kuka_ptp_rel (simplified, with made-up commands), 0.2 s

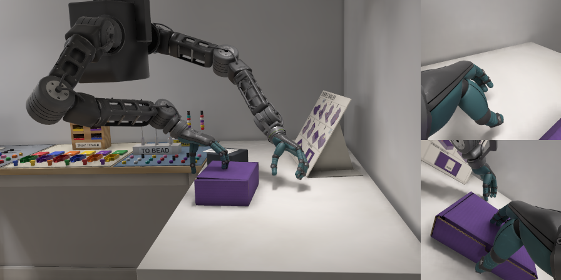R joints -7 61 -41 135 -8 -57 72, 372 -206 85, 17 6 -98, 98 6 17, 89, tips 15 -4 125, 21 99 125, 4 102 125, -12 98 121. L joints 75 -1 -124 53 49 -5 104, 607 -152 56, -13 -59 -79, -98 22 0, 59, tips 16 -10 124, 22 -84 125, 4 -84 126, -13 -84 121. Torso joints 515. Base. Camera 738 -1619 422, -24 96 -17, 97 24 -5

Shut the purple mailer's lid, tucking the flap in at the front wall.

R: PTP_REL {A1 -0.30, A2 -0.48, A3 -0.22, A4 -0.86, A5 -0.76, A6 0.65, A7 0.16}
R: GRIP(85.8)
R: SET_index({index_x 0.0, index_y -1.0, index_z 0.1})
R: SET_middle({middle_x 0.2, middle_y -1.2, middle_z 0.2})
L: GRIP(59.2)
